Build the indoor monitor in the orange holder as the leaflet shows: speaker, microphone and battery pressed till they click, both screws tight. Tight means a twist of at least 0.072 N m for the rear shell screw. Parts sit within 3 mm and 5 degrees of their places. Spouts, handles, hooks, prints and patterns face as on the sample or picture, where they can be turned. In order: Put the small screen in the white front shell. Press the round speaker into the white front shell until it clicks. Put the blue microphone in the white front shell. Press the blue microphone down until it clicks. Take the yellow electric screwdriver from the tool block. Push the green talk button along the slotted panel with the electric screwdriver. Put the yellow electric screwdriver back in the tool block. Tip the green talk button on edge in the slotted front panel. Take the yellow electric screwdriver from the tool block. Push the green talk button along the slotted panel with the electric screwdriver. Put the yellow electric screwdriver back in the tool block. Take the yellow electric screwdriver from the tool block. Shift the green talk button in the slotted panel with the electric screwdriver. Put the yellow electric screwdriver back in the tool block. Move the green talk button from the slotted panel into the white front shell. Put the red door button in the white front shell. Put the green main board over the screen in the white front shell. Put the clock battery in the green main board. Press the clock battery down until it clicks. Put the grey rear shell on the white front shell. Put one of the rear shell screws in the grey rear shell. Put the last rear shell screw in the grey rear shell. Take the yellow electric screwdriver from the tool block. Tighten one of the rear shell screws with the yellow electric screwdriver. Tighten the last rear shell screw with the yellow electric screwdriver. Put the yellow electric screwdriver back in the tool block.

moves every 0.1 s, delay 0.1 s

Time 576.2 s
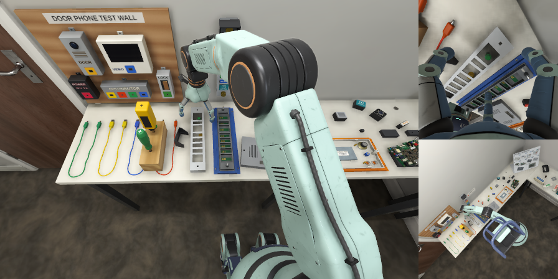C558 R489650377500600500596500528123t500430647i560535647m440535647e522548307

Rt500505500i490494500m510494500
Rt500505500i490494500m510494500
Rt500507500i490494500m510494500
Rt500508500i490494500m510494500
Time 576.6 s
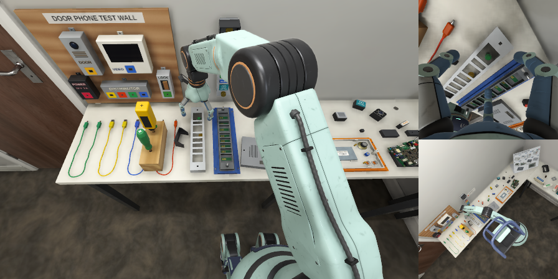C558 R489650377500600500596500528102t500436647i549528647m450529647e522548307

Rt500509500i490494497m510494498
Rt500509499i490494492m510494493
Rt500509499i489494488m510494489
Rt500508500i489494489m511494488
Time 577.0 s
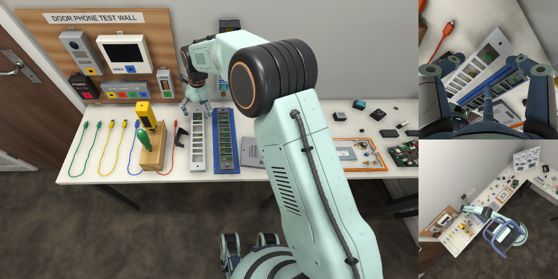C558 R489650377500600500596500528071t500449647i534520641m465520642e522548307

Rt500512493i490494493m510494492
Rt500512490i490495497m510495496
Rt500512488i489494499m509495499
Rt500511492i490494500m511494500
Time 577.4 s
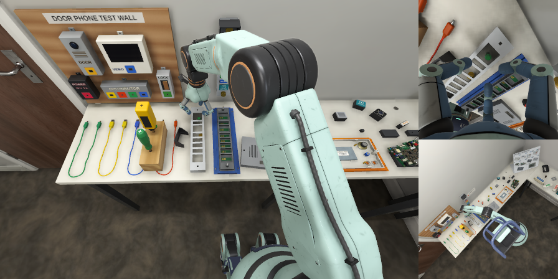C558 R489650377500600500596500528042t500463639i522513633m478513633e522548307

Rt500509496i496497500m509495500
Rt500507499i496497500m504497500
Rt500505500i497498500m503498500
Rt500505500
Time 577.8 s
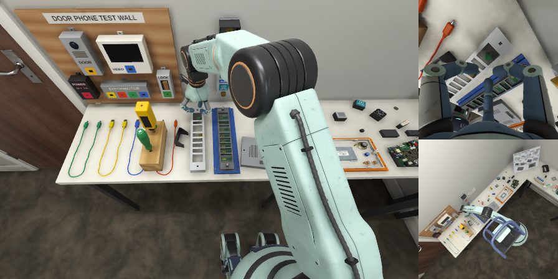C558 R489650377500600500596500528022t500474633i514508633m486508633e522548307

Rt500507500
Rt500506500
Rt500506500
Rt500501499m501500499
